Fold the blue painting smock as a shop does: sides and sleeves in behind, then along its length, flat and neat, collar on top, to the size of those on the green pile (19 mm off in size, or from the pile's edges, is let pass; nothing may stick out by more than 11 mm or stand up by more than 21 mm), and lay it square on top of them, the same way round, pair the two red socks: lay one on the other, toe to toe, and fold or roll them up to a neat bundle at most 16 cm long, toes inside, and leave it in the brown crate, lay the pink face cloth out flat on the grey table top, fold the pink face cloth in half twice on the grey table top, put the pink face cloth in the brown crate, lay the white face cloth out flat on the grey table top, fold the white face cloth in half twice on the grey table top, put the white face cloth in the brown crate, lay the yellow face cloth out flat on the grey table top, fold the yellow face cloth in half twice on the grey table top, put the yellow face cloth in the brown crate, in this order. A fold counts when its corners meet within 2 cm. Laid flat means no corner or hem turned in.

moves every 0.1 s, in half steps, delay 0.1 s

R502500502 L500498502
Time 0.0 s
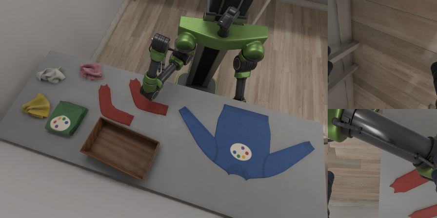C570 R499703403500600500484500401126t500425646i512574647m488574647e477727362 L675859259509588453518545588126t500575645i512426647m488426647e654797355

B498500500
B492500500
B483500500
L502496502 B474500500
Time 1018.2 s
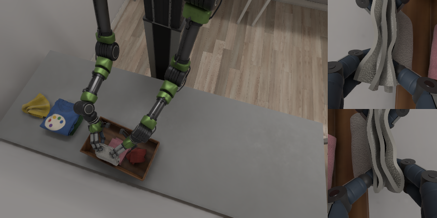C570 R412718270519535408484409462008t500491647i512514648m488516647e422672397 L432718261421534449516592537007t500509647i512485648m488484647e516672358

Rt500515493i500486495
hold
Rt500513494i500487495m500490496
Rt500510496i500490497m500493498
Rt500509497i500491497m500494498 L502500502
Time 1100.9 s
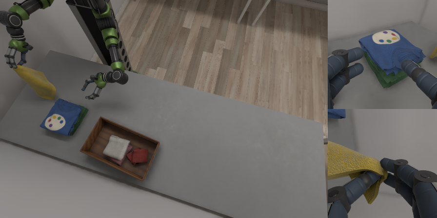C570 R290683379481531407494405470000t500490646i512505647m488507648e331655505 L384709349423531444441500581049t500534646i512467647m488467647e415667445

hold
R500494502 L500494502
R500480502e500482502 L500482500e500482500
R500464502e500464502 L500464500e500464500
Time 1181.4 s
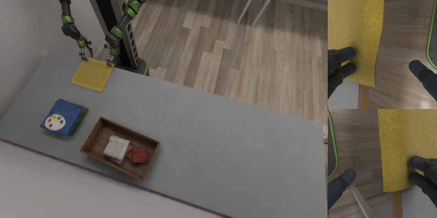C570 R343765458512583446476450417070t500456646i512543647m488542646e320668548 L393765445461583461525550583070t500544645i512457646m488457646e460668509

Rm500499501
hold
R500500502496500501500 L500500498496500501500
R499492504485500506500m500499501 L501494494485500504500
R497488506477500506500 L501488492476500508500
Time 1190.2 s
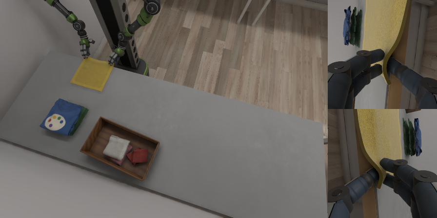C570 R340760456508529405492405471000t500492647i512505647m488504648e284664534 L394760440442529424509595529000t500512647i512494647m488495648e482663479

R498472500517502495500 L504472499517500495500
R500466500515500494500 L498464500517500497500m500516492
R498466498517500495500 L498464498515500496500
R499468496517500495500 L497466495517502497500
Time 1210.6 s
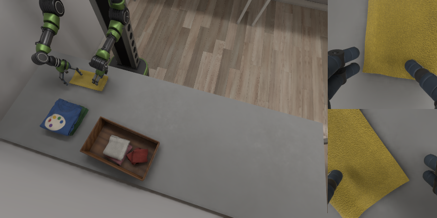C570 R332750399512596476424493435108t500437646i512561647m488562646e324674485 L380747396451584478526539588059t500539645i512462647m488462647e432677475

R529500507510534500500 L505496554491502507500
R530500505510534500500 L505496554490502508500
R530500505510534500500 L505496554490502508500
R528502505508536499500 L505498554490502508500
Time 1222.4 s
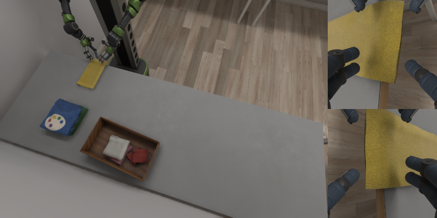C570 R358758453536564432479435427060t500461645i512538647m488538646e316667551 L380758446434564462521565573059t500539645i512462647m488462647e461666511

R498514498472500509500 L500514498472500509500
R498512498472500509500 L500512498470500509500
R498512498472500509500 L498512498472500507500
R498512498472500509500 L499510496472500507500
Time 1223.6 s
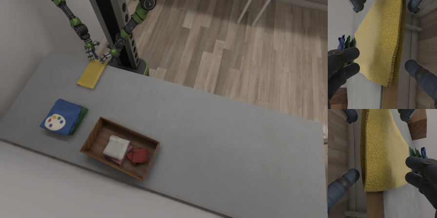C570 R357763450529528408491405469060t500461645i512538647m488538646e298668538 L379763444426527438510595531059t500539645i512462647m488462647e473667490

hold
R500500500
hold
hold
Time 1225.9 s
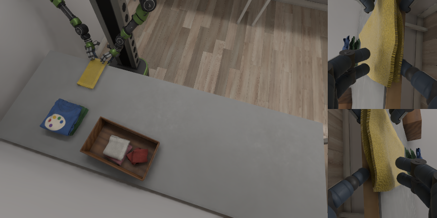C570 R357762451529526408492405471033t500475645i512525647m488526646e296668537 L379762444426526438509595529031t500525645i512477647m488477647e474667490

R500496502t500505500i500495500m500496500 L502496500t500495500i500506500m500506500
Rt500505500i500495500m500496500 Lt500495500i500506500m500506500
R500496502t500505500i500495500m500496500 L500496500t500495500i500506500m500506500
Rt500505500i500495500m500496500 Lt500495500i500506500m500506500
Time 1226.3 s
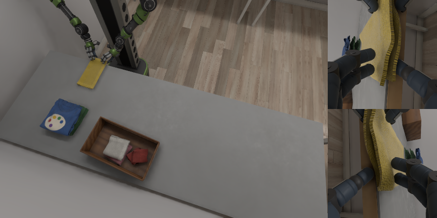C570 R357761451529526408492405471021t500481645i512518647m488521646e295667537 L379761444426526438509595529017t500518645i512484647m488484647e475667490

Rt500505500i500495500m500496500 L500496502t500495500i500506500m500506500
R500498502t500505500i500494500m500496501 Lt500495500i500506500m500506500
R500496502t500506500i500494500m500496501 Lt500495500i500506500m500506500
R500496500t500506499i500493499m500495500 L500498500t500495500i500506500m500506500
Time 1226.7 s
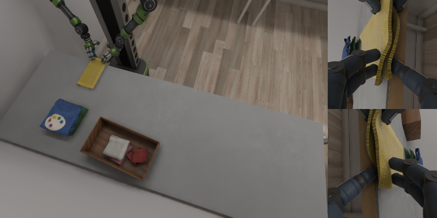C570 R357761451529526408492405471015t500484646i512516648m488517647e295667537 L379761444426526438509595529006t500513646i512490647m488490647e475666489

R500496500t500502499i500491498m500494499 L500496500t500494499i500507499m500507499
R500496500t500502499i500496498m500493499 Lt500498499i500508499m500508499
Lt500495498i500505498m500505498
Rm500494500 Lt500490496i500508496m500508496
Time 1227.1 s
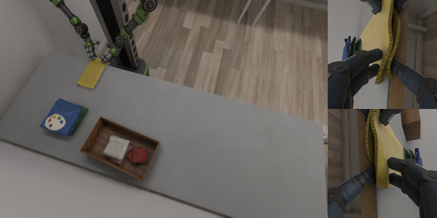C570 R357760451529526408492405471013t500484647i512514648m488513647e295667537 L379760444426526438509595529004t500514647i512492648m488492648e475666489

Rm500494500 Lt500484494i500510495m500510495
Rm500494500 Lt500484493i500511494m500512494
Rm500493499
Ri500499500m500492499
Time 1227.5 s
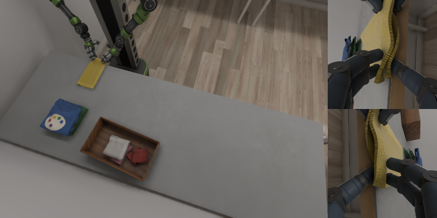C570 R357760451529526408492405471009t500485646i512513647m488508648e295667537 L379760444426526438509595529003t500513647i512493648m488493648e475666489

Rt500503499m500497499 Li500512495m500511495
Rt500508497i500495498m500494497
Rt500512495i500492497m500491495
Rt500514494i500490496m500489495
Ri500492497
hold
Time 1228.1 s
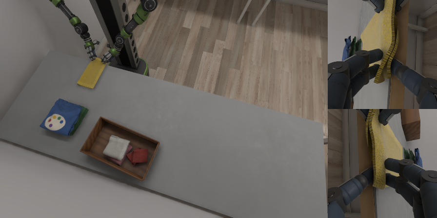C570 R357760451529526408492405471005t500486646i512510646m488506647e295667537 L379760444426526438509595529003t500513646i512492648m488493648e475666489

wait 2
R498490500506502499500 L502490498507498497500
R498480498513502498500 L502478498513498494500
R498472498517502497500 L502470498517500493500
R500470500517500495500 L498468500517502495500
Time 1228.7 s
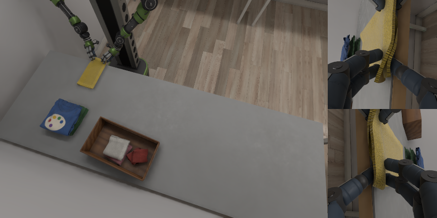C570 R356759451528529408491406468005t500486646i512510646m488506647e295666540 L379759443427529438510594532003t500513646i512493648m488493648e476665492

R500468500517498493500 L498470500517502497500
R500468498517498493500 L498470500517502497500
R499472494517500495500 L497472495517500495500
R498474489517500495500 L496474489519500495500
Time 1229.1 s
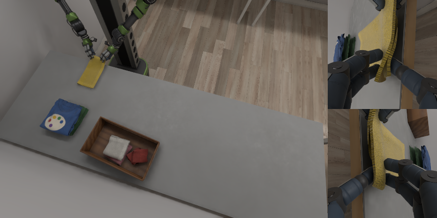C570 R356753450529538412488410458005t500486646i512510646m488506647e300664549 L379754443428538442513590542003t500513646i512493648m488493647e475663503

R497476483517498495500 L493476485519500495500
R497474483517498493500 L493474483517500495500
R497476481517500493500 L493476485517502495500
R497476481517500493500 L495476483517500495500
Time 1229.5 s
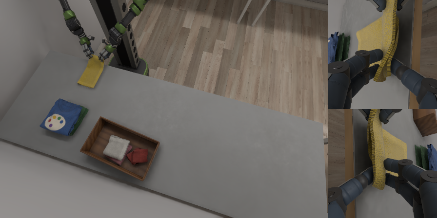C570 R356749448531546417485416448005t500486646i512509645m488506647e308664554 L378749441429546446515584552003t500513646i512493648m488494647e470663510

R495476481517500495500 L493476481517500495500
R493476481517500495500 L493476481517500495500
R492480478517500495500 L492480478517500495500
R492482474517500495500 L492482474517500495500
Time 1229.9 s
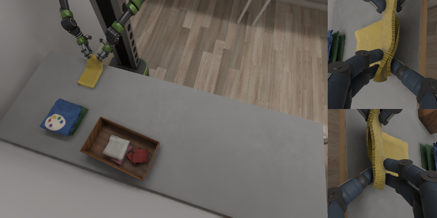C570 R355745445532554422482423439004t500486646i512509645m488506647e316665554 L377745438431554452518577561003t500513646i512493647m488494647e464665513

R491484472517500495500 L491484472517500495500
R491484470517500495500 L491482470517500495500
R491484470517500495500 L491484470517500495500
R491484470517500497500 L491484470515500496500
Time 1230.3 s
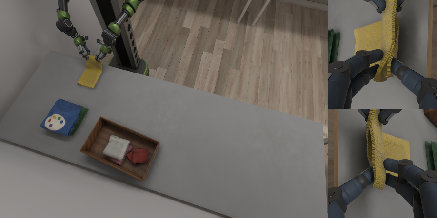C570 R354742441534560428480430432004t500486646i512509645m488506647e322668550 L376742434433561458520570568003t500513646i512493647m488494647e457668512

R491484472515500496500 L489484470515500496500
R491484470515500494500 L491484472515500494500
R489488470515500494500 L491488470515500494500
R489492468515500496500 L489492468515500494500
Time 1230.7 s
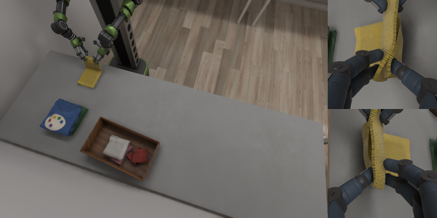C570 R352739436536566434478437425004t500486646i512509645m488506647e326671543 L374739429434566464522563575003t500513646i512493647m488494647e451671507

R490496466515500496500 L490496466515500496500
R490498466515500496500 L489498468515500496500
R490496466513500496500 L489498468513500496500
R489496468513500496500 L489496468513500494500
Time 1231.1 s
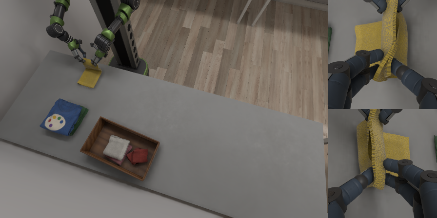C570 R350738429538571441476446419004t500486646i512509645m488506647e328675531 L372738422436571471523554581003t500513646i512493647m488494647e443675498

R489496468513500496500 L490496466513500494500
R489498468513500496500 L489496468513500496500
R489500468513500496500 L489502468513500496500
R489506468511500498500 L489506468511500498500
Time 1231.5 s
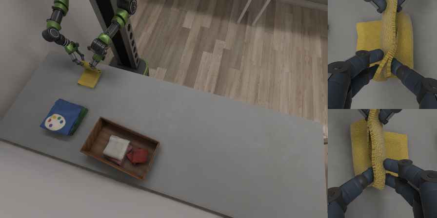C570 R348738424540575446475452416004t500486646i512509645m488506647e328676524 L370738417438575476525548584003t500513646i512493647m488494647e440676491

R489508468509500497500 L489508468509500497500
R489510470509500497500 L489510470507500497500
R491510470509500497500 L489510470509500497500
R491510470508500499500 L491510470509500497500
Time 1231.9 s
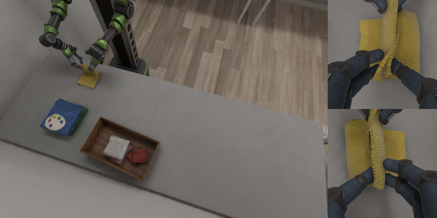C570 R346740418541577451474458413004t500486646i512509645m488506647e327677515 L368740411439577481526542587003t500513646i512493647m488494647e435677483

R491510470508500499500 L491510470509500497500
R489510470509500497500 L491510470507500497500
R489512470509500497500 L491512470509500497500
R491514472511500496500 L491514472511500496500
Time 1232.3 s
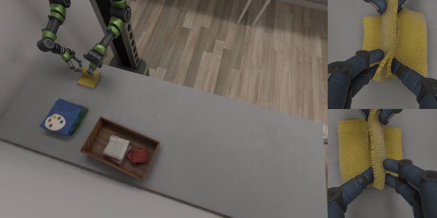C570 R345742412542579455474463411004t500486646i512509645m488506647e326677506 L367742405440579485526537589003t500513646i512493647m488494647e432677475

R491516472511500496500 L491516472513500496500
R491518472513500496500 L491518472513500496500
R491518472513500496500 L491518472513500496500
R492518474513500498500 L490518474511500496500
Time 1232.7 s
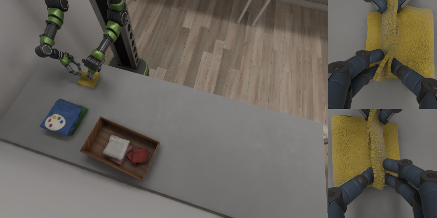C570 R343745407544581461473470408004t500486646i512509645m488506647e325677496 L365745400442581491527530592002t500513646i512493647m488494647e427677466

R492518476513500498500 L492518476511500496500
R494518479513500496500 L494518479513500496500
R493520481513500496500 L493520481513500496500
R495518483513500496500 L495518483513500496500
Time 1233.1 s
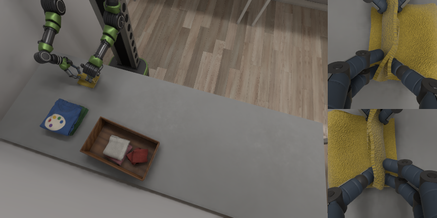C570 R341749402546583468473479406004t500486646i512509645m488506647e323674484 L363749395444583498528521594002t500513646i512494647m488494647e422674454

R496512489 L496512489
hold
R500500502
hold
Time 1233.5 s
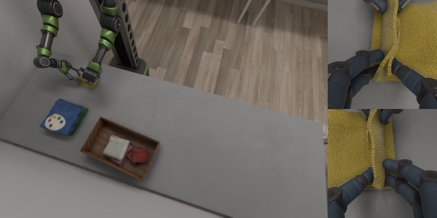C570 R341751399547584472472484405004t500486646i512509645m488506647e322673479 L363751392445584502528516595002t500513646i512494647m488494647e421673450

hold
hold
hold
R500504500504500499500 L502504500504500499500
